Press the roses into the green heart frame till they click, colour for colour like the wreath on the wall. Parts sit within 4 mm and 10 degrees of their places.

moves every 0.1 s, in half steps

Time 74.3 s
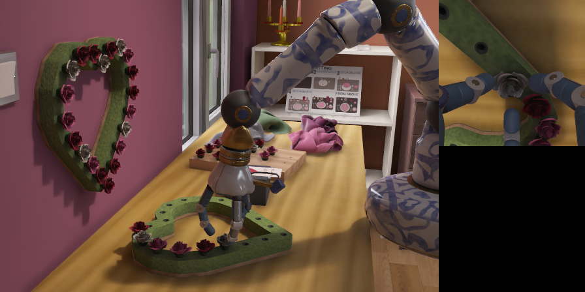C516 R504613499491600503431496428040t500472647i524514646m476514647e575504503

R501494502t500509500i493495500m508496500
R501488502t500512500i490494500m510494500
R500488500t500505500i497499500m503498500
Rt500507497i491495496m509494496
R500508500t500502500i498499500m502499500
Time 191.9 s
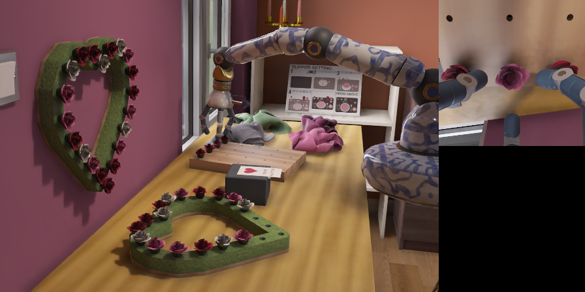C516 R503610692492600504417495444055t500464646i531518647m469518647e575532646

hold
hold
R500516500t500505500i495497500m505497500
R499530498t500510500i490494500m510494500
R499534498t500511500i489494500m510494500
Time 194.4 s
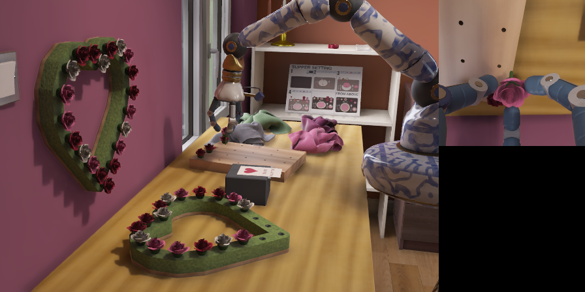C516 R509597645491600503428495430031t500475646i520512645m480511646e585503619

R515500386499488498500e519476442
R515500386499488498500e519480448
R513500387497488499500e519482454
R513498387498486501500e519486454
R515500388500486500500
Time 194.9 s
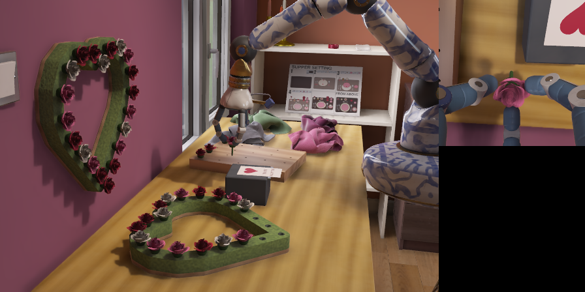C516 R513597616491600502437496422031t500475646i520512645m480511646e590498605

R515500388500488500500
R514500389499488498500
R515500386497488499500
R515500386497488499500
R515498388500486500500
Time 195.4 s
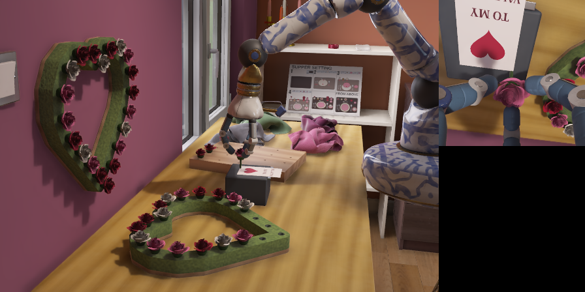C516 R517597586491600500446496416031t500475646i520512645m480511646e594497594

R515500386500486500500
R515500386498488501500
R514500389498488501500
R515500388500488500500
R515502388500488500500e505522448
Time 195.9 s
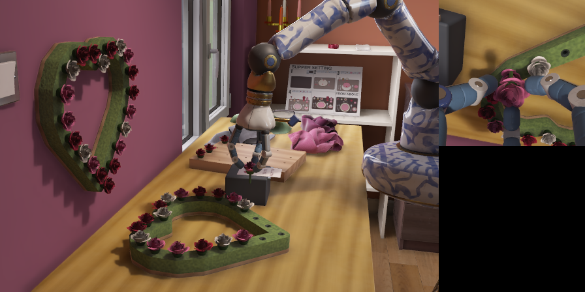C516 R521597557491600500456496410031t500475646i520512645m480511646e596500583

R514510391498488501500
R512520398498488501500
R508538431500492500500
R505552463500496500500
R502548487498498501500
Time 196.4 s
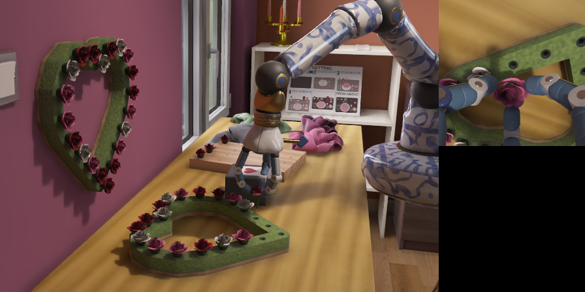C516 R524606538491600500462496407031t500475646i520512645m480511646e595508572

R501534497
R501516502
hold
Rt500505498i496498499m505498498
hold
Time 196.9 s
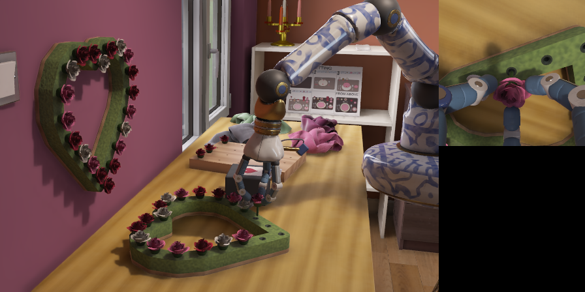C516 R524609538491600499463496407032t500475646i520512646m480512646e594509572

hold
R498504501
R496508499
R496520499
R498526501
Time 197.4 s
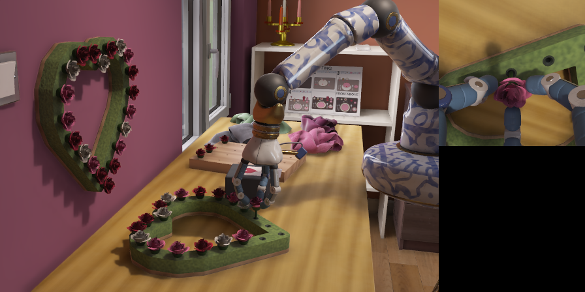C516 R523612538491600499463496407032t500476646i520512646m480512646e593511571

R501520502
hold
R500500500
hold
R500502500t500503499m503497499
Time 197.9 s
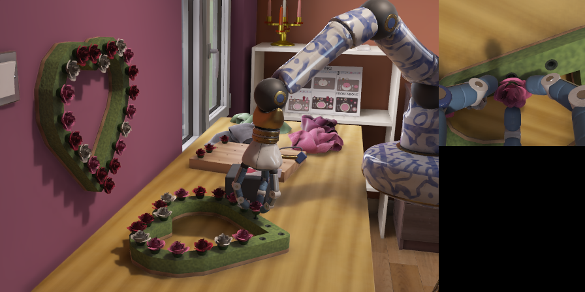C516 R523614538491600499462495407032t500476646i520512646m480512646e592512571

R500510500t500501500i499499500m501499500
R500518500t500499500i501500500m499500500
R500514500t500499500i501501500m499501500
R500502500t500498500i502501500m499501500
R501486502t500498500i502501500m498501500
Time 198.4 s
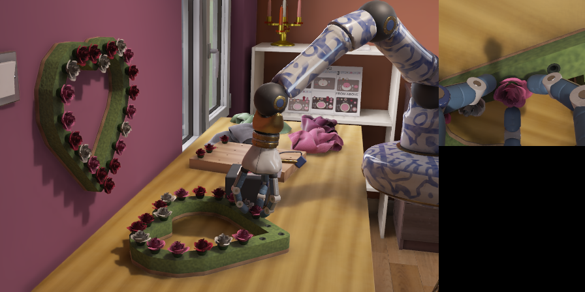C516 R523616538491600499462496407036t500473646i522513646m479513646e591513571

R501478502
R501482502i502501500m498501500
Rt500499500m498501500
Rm498501500
Ri501500500
Rt500502500i498498500m502498500
R500494500t500508500i493496500m507495500
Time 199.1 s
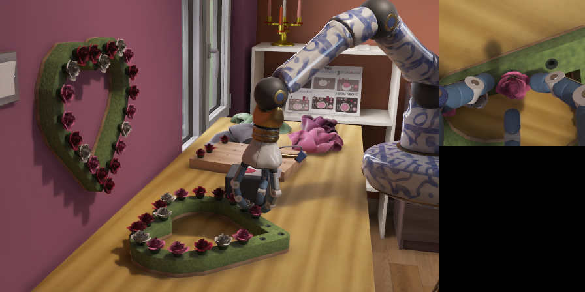C516 R523613538491600499463495407040t500472646i524514646m476514646e592511571

R500488500t500511500i490494500m510494500
R500490500t500511500i490494500m510494500
Rt500505498i493496497m507496497
R500508500t500501500i499499500m501499500
R500518500t500502499i497498499m503498499
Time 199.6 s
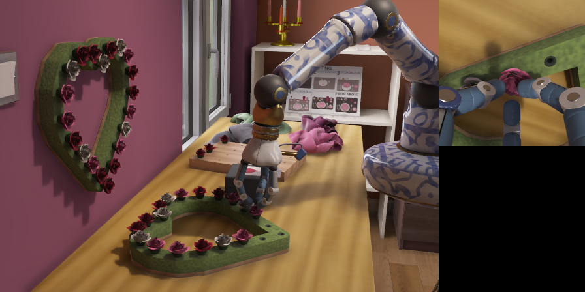C516 R523612538491600499463495407015t500484645i513508645m487507645e592511571

R500524500t500508497i491495496m509495496
R498530501t500505499i494496498m506497498
R498530501
hold
Rm505497498
hold
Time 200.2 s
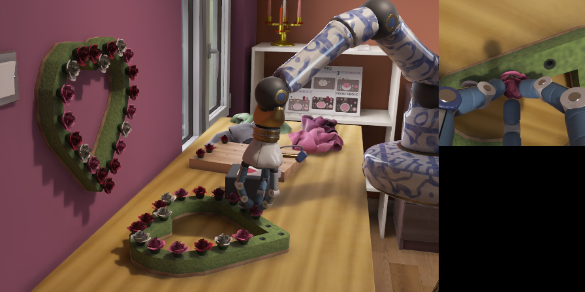C516 R523613538491600498463495407015t500484646i514508645m488507645e592512571

R497528503t500504498i494496498
R499508503t500499499i499499499m499501499
R497484505t500489501i509505501m489506501
R495462518500502500500t500483501i516509501m482510501
R495448537500504500500t500483501i516509501e514470517
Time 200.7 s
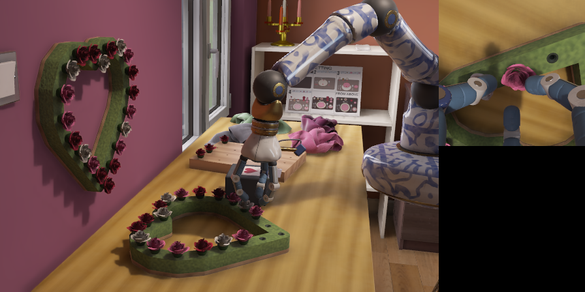C516 R523608541491600499462495408039t500471647i523514646m476513646e592510573

R489464566500506500500i511506501m489506501
R482486591500508500500
R479496607500510500500
R479498607502512499500
R480500609502512499500
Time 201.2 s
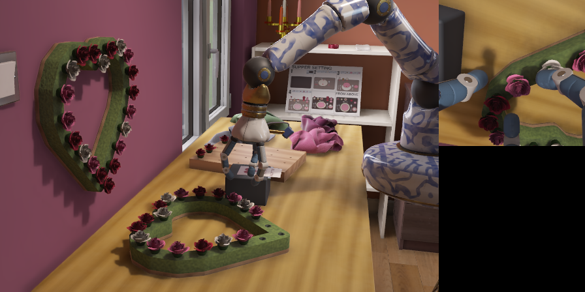C516 R518605565491600500454496411055t500465646i531518647m469517647e592503583

R480502609500512500500
R480500611500512500500
R481500608502510499500
R479500607502510499500
R480500609500512500500e485504538
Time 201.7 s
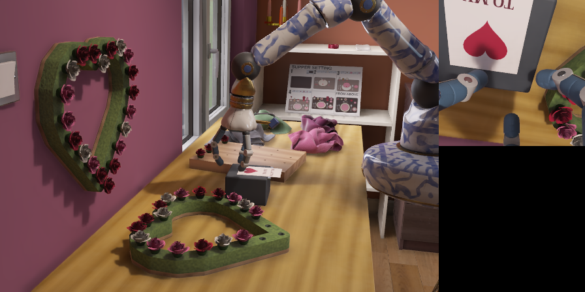C516 R512605593492600500445496416055t500465646i531518647m469517647e588502595

R480500609500512500500
R481500607503510501500
R480502609503510501500
R480502609500512500500
R480500609500512500500
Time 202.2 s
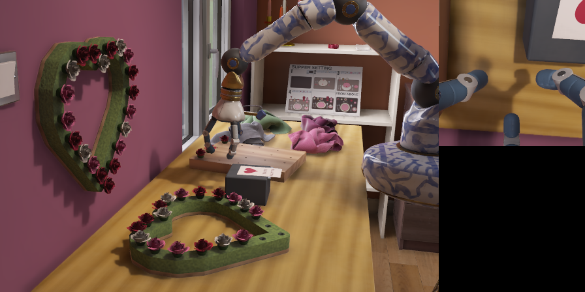C516 R507605622492600501437496422055t500465646i531518647m469517647e584505607

R481500608500510500500
R481500608501510502500
R481500607501512502500
R479500607502512499500
R479502607502510499500
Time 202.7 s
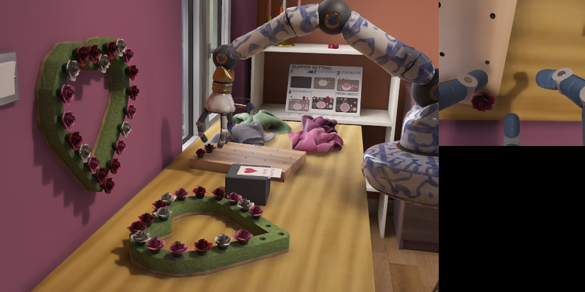C516 R502605647492600502430496428055t500465646i531518647m469517647e578512621

R480502609500510500500
R481502607501510502500
R484506595501510502500
R485512578501508502500
R490522555501506502500
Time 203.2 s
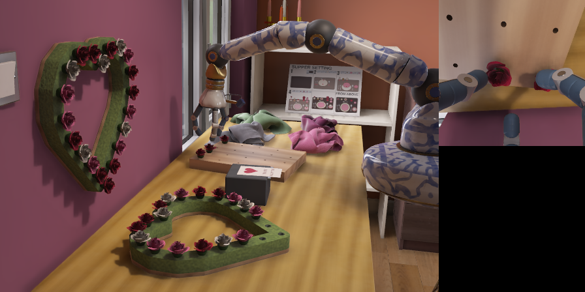C516 R497607674492600503424496435055t500465646i531518647m469517647e574526636

R494526533
R496516514502502499500
hold
R500500500
hold
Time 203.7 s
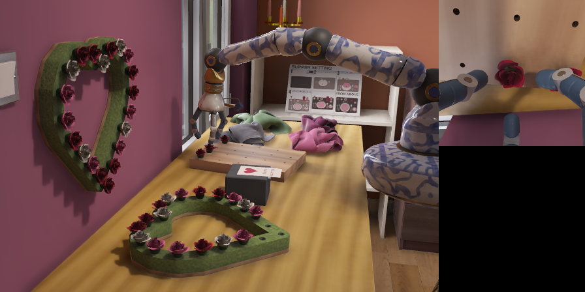C516 R497610677492600503423496436055t500465646i531518647m469517647e572532639

hold
R500516500t500503500i497498500m503499500
R503532501t500508500i492496500m508496500
R503536501t500512500i489494500m511494500
R502528499t500502500i497498499m503498499
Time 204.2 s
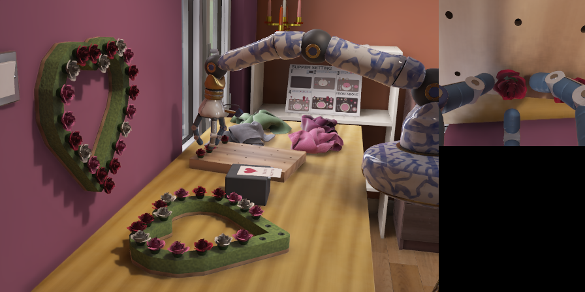C516 R497616677492600503423496436037t500474647i523514647m477513647e572533640

R502518499t500505498i493495497m508495497
R500508500t500504500i497498500m503498500
Rt500504499i497498499m504498499
R500500500t500504499i494497498m506497498
R500500500m506496497
R500494500t500505499i493497498m506496498
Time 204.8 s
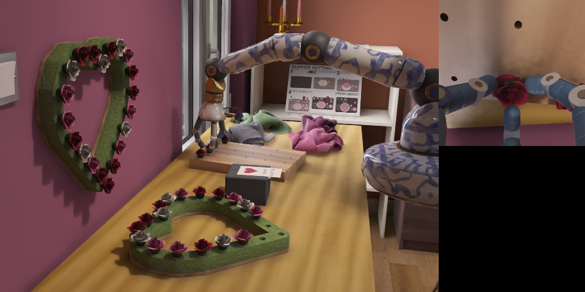C516 R497618677492600503423496436032t500475646i521512646m480512646e572534640

R500474500i494497498
R500452500e505480490
R501430497
R502420487
R508426458500496500500
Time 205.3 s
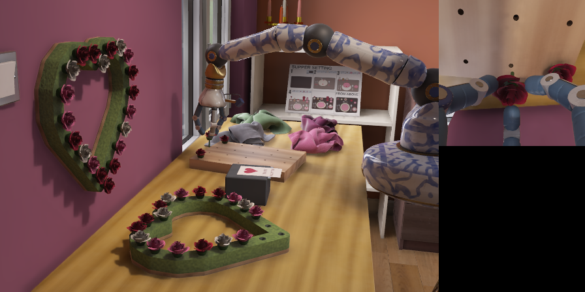C516 R497604676492600504423496436031t500476646i520512646m480511646e573528638

R517442426500492500500
R522466403500490500500
R524486394500490500500
R522498390499488498500
R522500390499488498500
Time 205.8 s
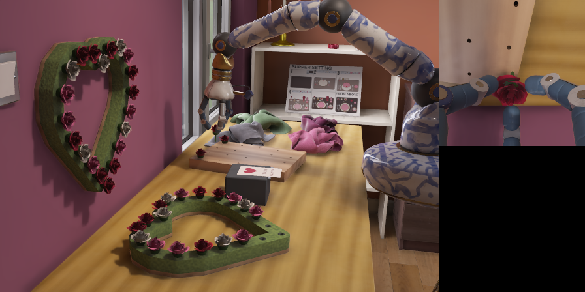C516 R502597655491600503428496430031t500476646i520512646m480511646e580510623

R522500390499490498500
R524498388497490499500
R524498390498488501500
R523500392500488500500e525476446
R524500390499488498500e523480445
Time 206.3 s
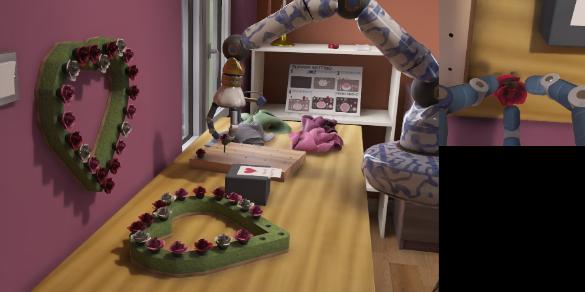C516 R508597626491600502436496423031t500476646i520512646m480511646e587501609

R524500388499490498500m506498498
R524498390500490500500
R523500392500488500500
R522500390497488499500
R522500390497490499500
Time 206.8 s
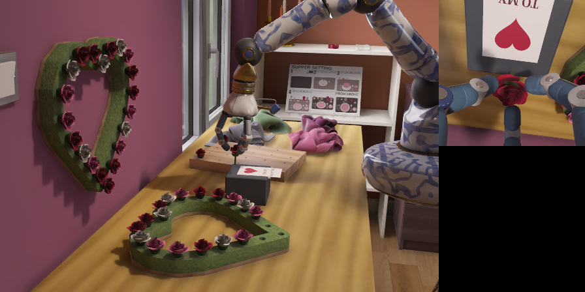C516 R515597595491600501445496417031t500476646i520512646m481512646e592497597

R524498390500490500500
R524500390500488500500
R524500390497488499500
R522500390497488499500
R522500390500488500500
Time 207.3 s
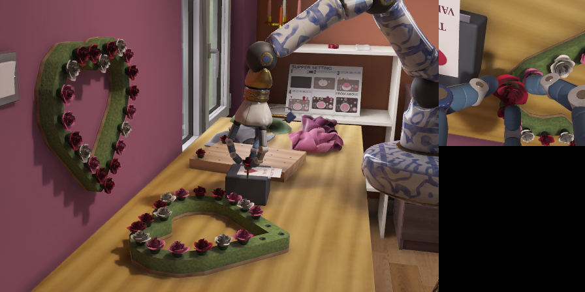C516 R521597566491600500453496412031t500476646i520512646m481512646e596498586

R526500389500488500500e514516450
R524500390498490501500
R522502390498490501500
R522508395500490500500
R522520401500490500500
